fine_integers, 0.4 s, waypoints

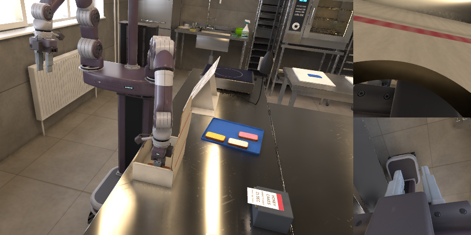R 399 -204 317, 13 -1 -99, -1 -100 0, 34. L 498 355 17, -1 0 -100, 100 3 -1, 55. Base. Camera 1320 575 691, -87 -18 -46, -25 96 9
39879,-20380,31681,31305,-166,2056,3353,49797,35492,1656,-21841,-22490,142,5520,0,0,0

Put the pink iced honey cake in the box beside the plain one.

39913,-20356,31664,31302,-166,2053,3353,49754,35454,1582,-21823,-22481,175,6819,5,0,-3
